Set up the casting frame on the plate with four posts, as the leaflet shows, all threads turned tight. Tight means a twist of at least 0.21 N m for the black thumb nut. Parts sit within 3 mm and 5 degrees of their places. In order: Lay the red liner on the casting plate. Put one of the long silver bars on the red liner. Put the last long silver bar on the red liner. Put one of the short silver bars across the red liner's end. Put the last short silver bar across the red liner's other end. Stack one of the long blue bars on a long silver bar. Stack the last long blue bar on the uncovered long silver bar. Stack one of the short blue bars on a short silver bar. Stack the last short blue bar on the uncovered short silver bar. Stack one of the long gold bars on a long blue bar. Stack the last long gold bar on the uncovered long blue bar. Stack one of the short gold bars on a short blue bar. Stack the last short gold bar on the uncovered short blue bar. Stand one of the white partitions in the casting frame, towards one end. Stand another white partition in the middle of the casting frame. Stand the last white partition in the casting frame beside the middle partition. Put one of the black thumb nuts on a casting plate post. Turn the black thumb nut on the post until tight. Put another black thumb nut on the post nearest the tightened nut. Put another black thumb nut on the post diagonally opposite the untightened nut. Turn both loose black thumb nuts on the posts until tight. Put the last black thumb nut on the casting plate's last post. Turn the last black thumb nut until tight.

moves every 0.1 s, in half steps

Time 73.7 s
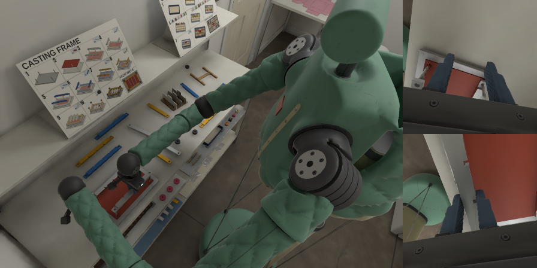C551 R456783388500600500418500557020e535742487 L415779358500600500410500543046e509723272

hold
hold
hold
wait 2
R503496505
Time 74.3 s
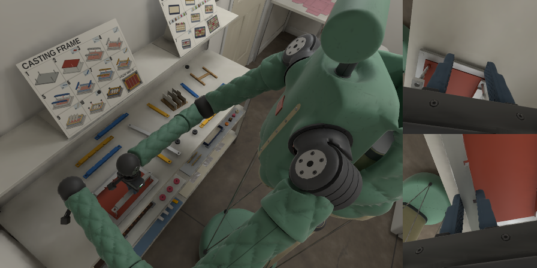C551 R456783388500600500417500556020e535742487 L415778358500600500410500543046e509723272

hold
hold
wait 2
R502496500
R502500500
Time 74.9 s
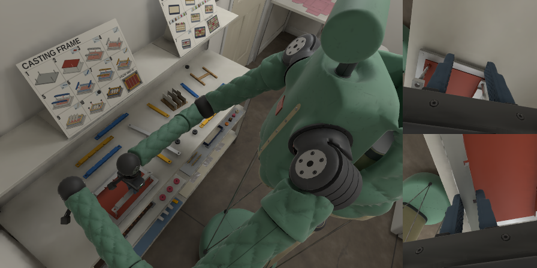C551 R456783389500600500417500556020e535742487 L415778358500600500410500543046e509723272

R502504500
R504510503
R504516503
R502520502
